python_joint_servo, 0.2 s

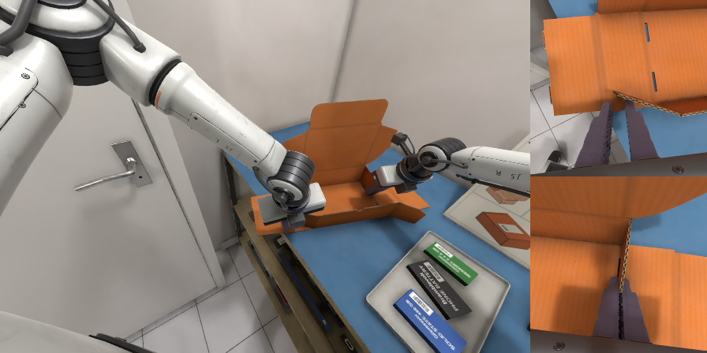R joints 96 30 -118 68 -82 43 13, 676 -191 869, 42 19 -89, 41 -91 0, 2. L joints 119 10 -129 110 -95 50 127, 458 41 892, 33 -3 -94, 45 -88 18, 18. Torso joints 356. Base. Camera 147 24 1333, 72 21 -66, 28 -96 0
right.servo_j([1.674, 0.525, -2.057, 1.191, -1.428, 0.747, 0.234])
right.gripper.move(0.002)
left.servo_j([2.069, 0.181, -2.256, 1.926, -1.650, 0.878, 2.219])
left.gripper.move(0.018)
torso.move(0.356)
base.move(0.000, 0.000, 0.000)

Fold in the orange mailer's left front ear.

right.servo_j([1.643, 0.509, -2.060, 1.161, -1.422, 0.741, 0.218])
right.gripper.move(0.000)
left.servo_j([2.030, 0.201, -2.243, 1.793, -1.539, 0.887, 2.020])
torso.move(0.355)
